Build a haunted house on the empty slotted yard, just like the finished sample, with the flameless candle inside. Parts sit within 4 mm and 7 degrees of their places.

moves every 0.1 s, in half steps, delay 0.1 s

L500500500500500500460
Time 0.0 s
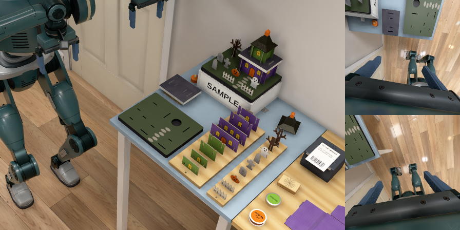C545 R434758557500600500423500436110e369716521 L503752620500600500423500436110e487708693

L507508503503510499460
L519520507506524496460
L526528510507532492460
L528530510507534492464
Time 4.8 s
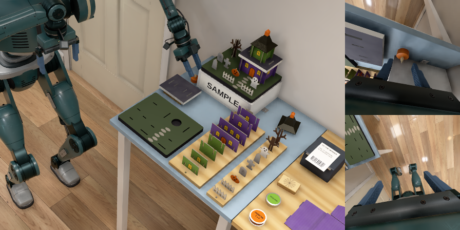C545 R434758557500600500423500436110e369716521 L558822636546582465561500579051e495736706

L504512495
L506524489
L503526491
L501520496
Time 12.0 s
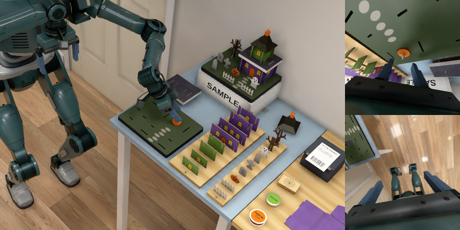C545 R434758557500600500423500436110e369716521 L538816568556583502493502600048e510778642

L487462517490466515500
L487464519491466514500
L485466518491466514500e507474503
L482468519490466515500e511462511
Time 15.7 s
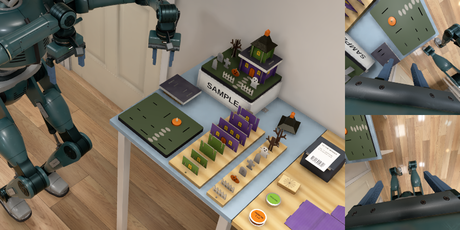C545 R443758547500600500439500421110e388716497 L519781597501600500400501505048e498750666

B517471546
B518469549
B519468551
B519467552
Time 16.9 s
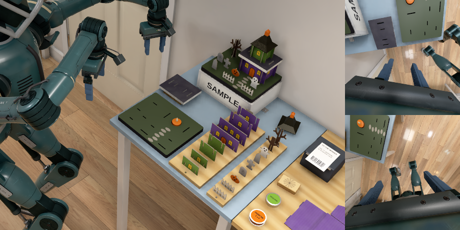C545 R467758534500600500484500401110e442716464 L511781614501600500410501457048e460750665

B523461562
B523461563
L500500500499500502500 B523461563
L500500500 B523461562
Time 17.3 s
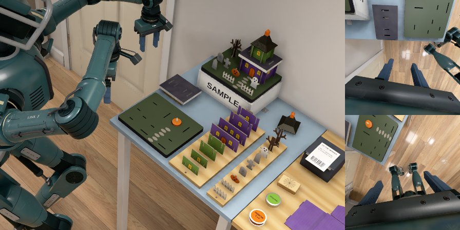C545 R477758533500600500503500400110e466716459 L506781620500600500420501441048e446750659

B523461562
B523462561
B523462562
B523462561
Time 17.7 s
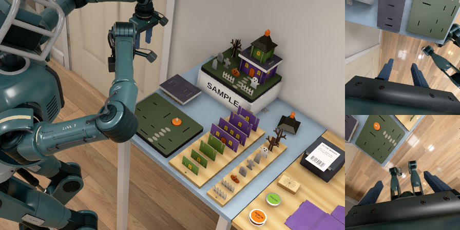C545 R488758533500600500522500402110e491716459 L499781624500600500432500427048e433750651

B523462560
B522464558
B521465557
B520466555
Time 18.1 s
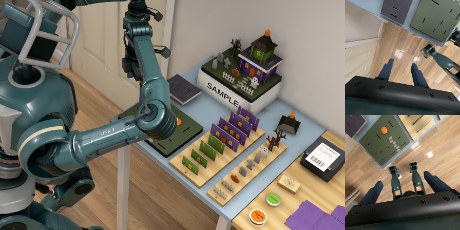C545 R499758535500600500539500408110e515716463 L493781627500600500447500415048e423750642

B520466554
B519467552
B518468551
B518469549
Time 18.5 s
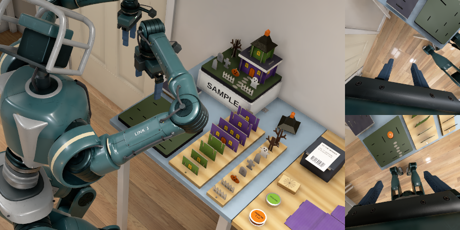C545 R507758539500600500554500416110e535716470 L487781628500600500462500408048e415750631

B517471546
B516472544
B515474542
B514475540
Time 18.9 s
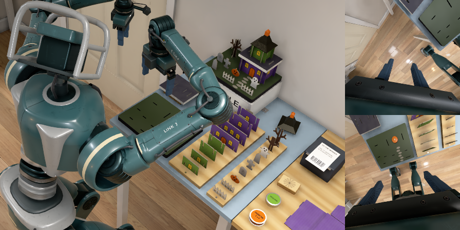C545 R514758543500600500565500424110e552716479 L481781629500600500475500403048e410750621

B513477537
B512479534
B511480531
B510482528
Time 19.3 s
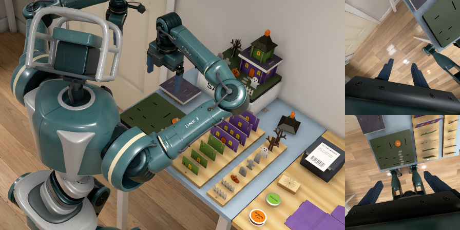C545 R519758547500600500574500432110e564716488 L476781628500600500487500401048e406750613

B509484525
B508486522
B507488519
B506490516
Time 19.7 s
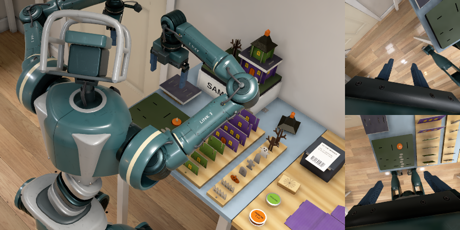C545 R522758551500600500579500438110e572716495 L473781628500600500494500400048e405750607

B504492513
B503494510
B502496506
hold
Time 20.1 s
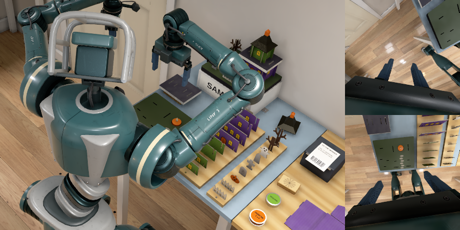C545 R524758552500600500581500442110e575716499 L471781628500600500499500400048e404750604

hold
hold
R522510499500510500460
R548520499500522500460
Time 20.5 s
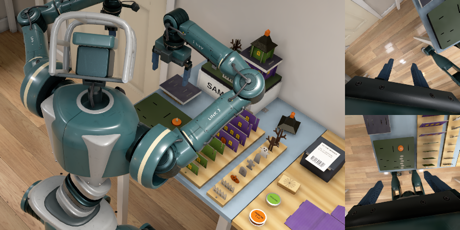C545 R524758553500600500581500442110e576716499 L471781628500600500499500400048e404750604

R568526495500530500460
R576530496500536500460
R579534495500538500460
R581534496500536500460
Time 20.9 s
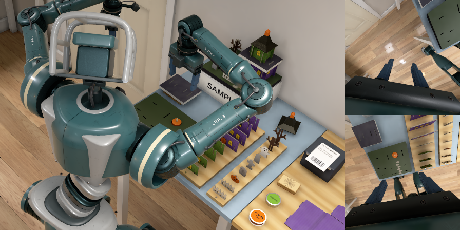C545 R537763552500600500567500426082e582721493 L471781628500600500499500400048e404750604

R581532496500536500460e524518460
R581532496500538500460
R581532496501538498461
R581534496500538500500
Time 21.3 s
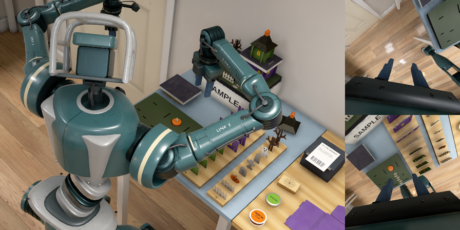C545 R555771551500600500544500410046e588725484 L471781628500600500499500400048e404750604

R580532498500538500500
R581532496500536500500
R581532496501536498500
R581534496501538498500e509514482
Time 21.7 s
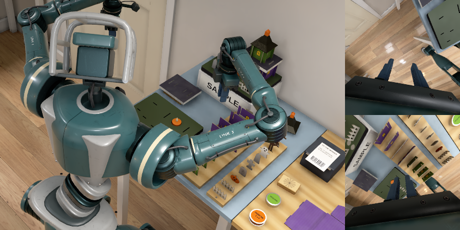C545 R572778551499600500517500401016e592731478 L471781628500600500499500400048e404750604

R581534496500538500500e507514486
R581532496500536500500e506516489
R582534497501536498500e505516491
R580532498501538498500
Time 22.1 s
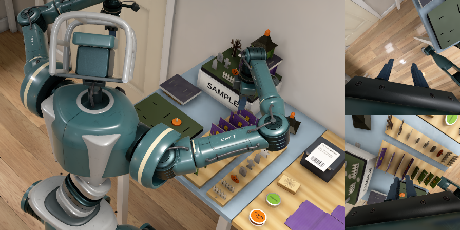C545 R590785550499600500488500401016e594735474 L471781628500600500499500400048e404750604

R581532496500538500500
R579532495500536500500
R578532497501536498500
R580534498501538498500
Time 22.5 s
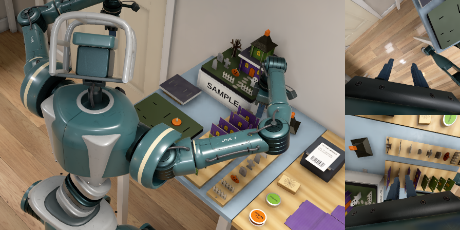C545 R608792549499600500461500408016e595738475 L471781628500600500499500400048e404750604

R578536497500538500500
R573538498500534500500
R556538498501526498500
R535534498501518498500
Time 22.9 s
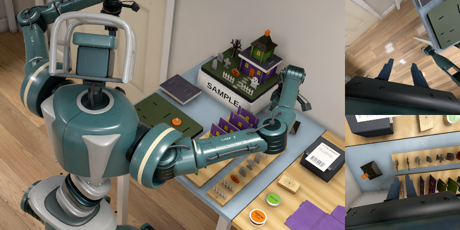C545 R625800548499600500437500422016e595743480 L472781628500600500499500400048e404750604

R518520498
hold
hold
hold
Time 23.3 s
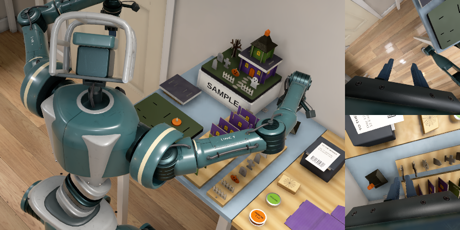C545 R630805548500600500431500428016e595746481 L471781628500600500499500400048e404750604

R500514500
R501530498
R499540497
R500542500
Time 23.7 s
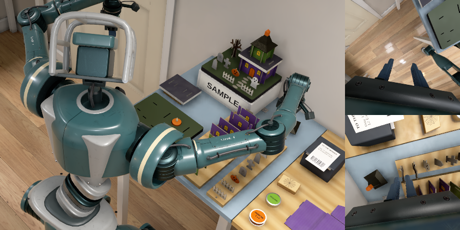C545 R630808548500600500431500427016e595747481 L471781628500600500499500400048e404750604

R500534500
R500522500
R500510500
R500504500
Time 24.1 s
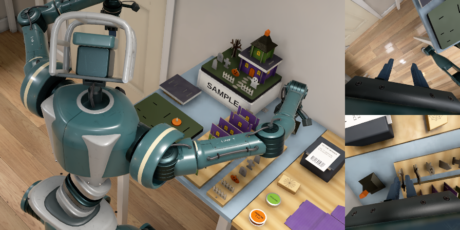C545 R630815548500600500431500427016e595750481 L471781628500600500499500400048e404750604

hold
R500500500498500499484
hold
hold
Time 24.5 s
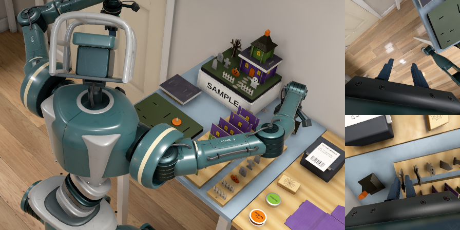C545 R630816548500600500431500427010e595750482 L471781628500600500499500400048e404750604

hold
R500490500
R500476500
R500452500
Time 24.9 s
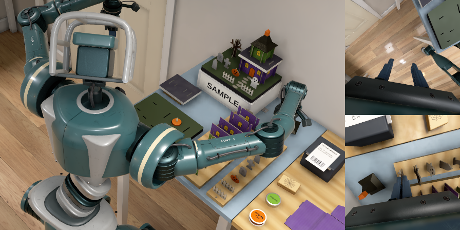C545 R630815548500600500431500427003e595750482 L472781628500600500499500400048e404750604

R500428500
R491412501e494456498
R478404502
R453422506499500502500
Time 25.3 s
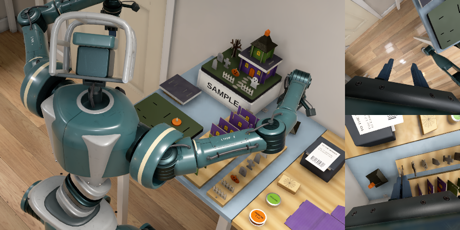C545 R629801548500600500431500427003e594743481 L472781628500600500499500400048e404750604

R420458509
R400492510
R393508511
R392516515
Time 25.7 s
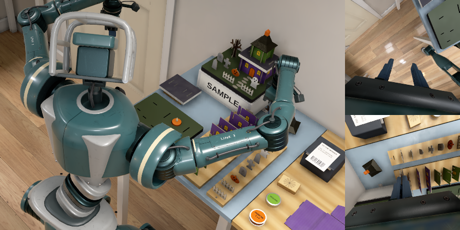C545 R614790549500600500431500427003e594738477 L471781628500600500499500400048e404750604

R392518520e497492507
R393518524e494492521
R395516529e491490531
R397518536
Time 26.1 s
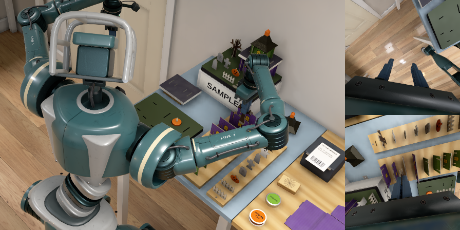C545 R590793553500600500431500428003e593736478 L472781628500600500499500400048e404750604

R399516541
R402518547
R405516550
R404518552
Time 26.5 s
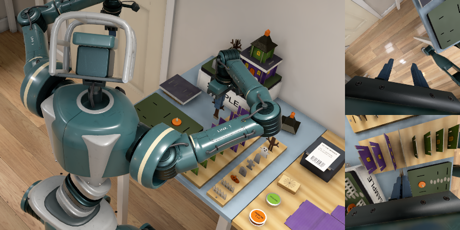C545 R568797562500600499431500428003e589735490 L471781628500600500499500400048e404750604

R406516552
R406516552e454498572
R406516552e447500572
R405516554e441504572
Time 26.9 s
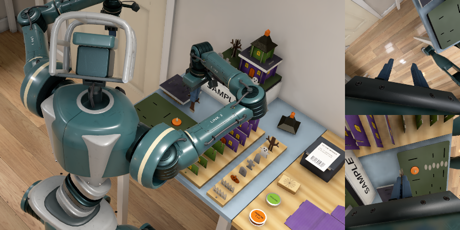C545 R547801573500600499431499427003e581735507 L472781628500600500499500400048e404750604

R406516552
R409518549
R414520547
R432524539
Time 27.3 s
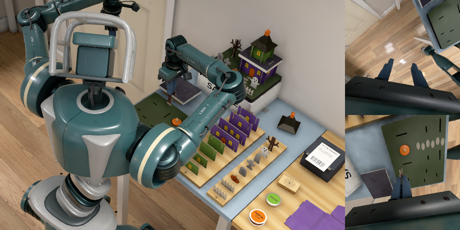C545 R526805584500600499431499428003e567737522 L471781628500600500499500400048e404750604

R454526526
R477520515
R492510505
hold
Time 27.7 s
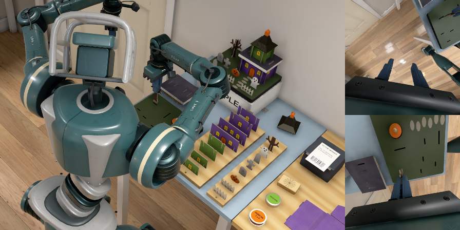C545 R515810590500600500431499427003e557741529 L471781628500600500499500400048e404750604

hold
hold
R502502501501500498500
R504506501
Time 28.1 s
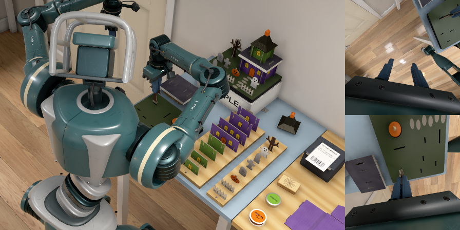C545 R515810590500600500431500427003e557741529 L471781628500600500499500400048e404750604

R501510503
R501514503
R500520500
R500522500
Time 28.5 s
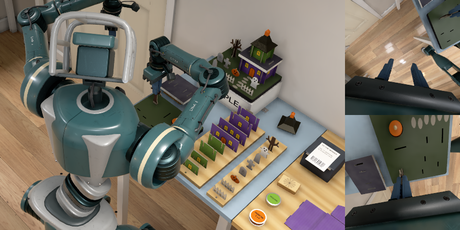C545 R515812591500600500431500427003e557742530 L471781628500600500499500400048e404750604

R500514500
hold
hold
R500504500498500499513
hold
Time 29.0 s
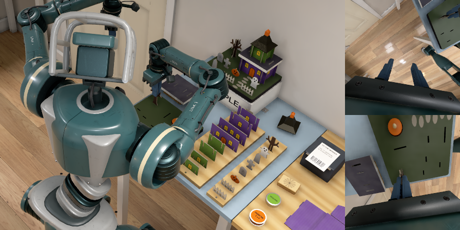C545 R515815591500600500431500427003e557744530 L471781628500600500499500400048e404750604

R500502500
hold
R500486500
R500462500
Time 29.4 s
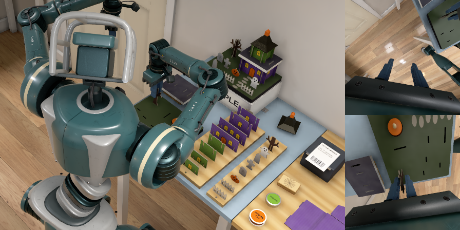C545 R515815591501600499431500427016e557744530 L471781628500600500499500400048e404750604

R503436499
R508416495
R532420484
R563444468
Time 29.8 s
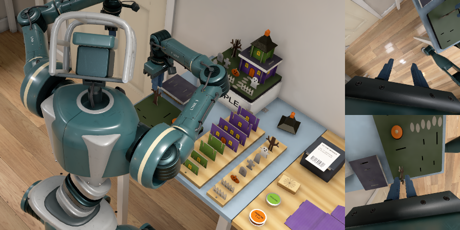C545 R516803590501600499431500427016e557738528 L471781628500600500499500400048e404750604

R586472457
R594496454e567490440
R597508453500500500500
R597510453
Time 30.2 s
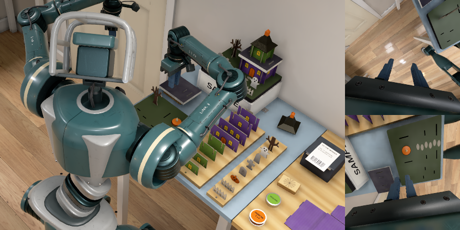C545 R533795582501600500431500428016e570733517 L472781628500600500499500400048e404750604

R597510451
R597512451
R597512453
R597510453
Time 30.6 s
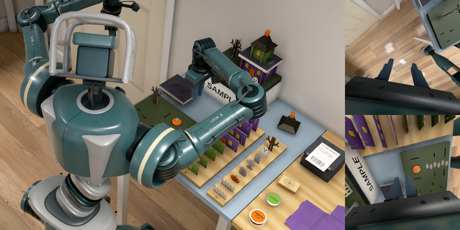C545 R554797572500600500431500427016e583735502 L471781628500600500499500400048e404750604

R597510453e533508433
R597510453e526504435
R597508453
R595510452
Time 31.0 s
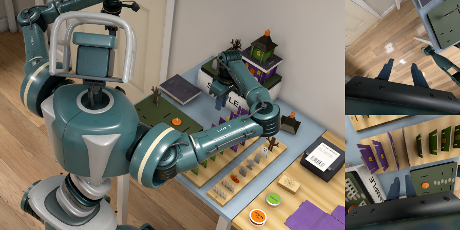C545 R576800561500600500431500427016e591737488 L471781628500600500499500400048e404750604

R597510451
R597510453500500500500
R597510453
R597510453
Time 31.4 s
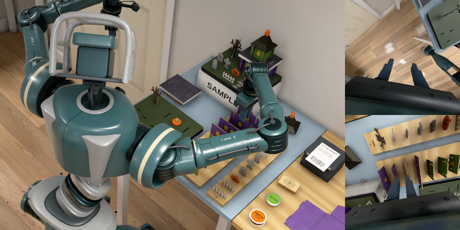C545 R597802551500600500431500427016e595741476 L471781628500600500499500400048e404750604

R594512454
R590514454e504508478
R573518463e502504488
R550522476
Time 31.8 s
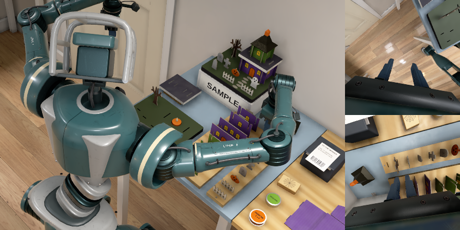C545 R618804541500600500431500427016e596744469 L471781628500600500499500400048e404750604

R528522487
R510510495
R503502499
R500498500
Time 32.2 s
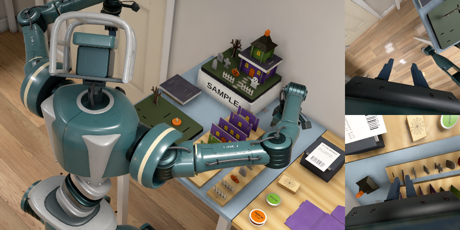C545 R625808537500600500431500427016e597745468 L472781628500600500499500400048e404750604

hold
hold
R499516502
R501530503
R502540501
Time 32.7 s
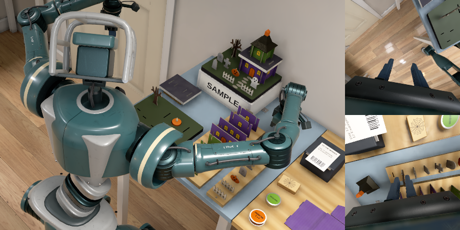C545 R625809538500600500431500427016e597746468 L471781628500600500499500400048e404750604

R500542500
R500534500
R500524500
hold
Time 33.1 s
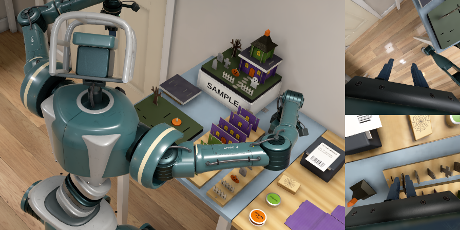C545 R625818538500600500431500427016e597749469 L471781628500600500499500400048e404750604

R500504500
R500500500500500500484
hold
hold
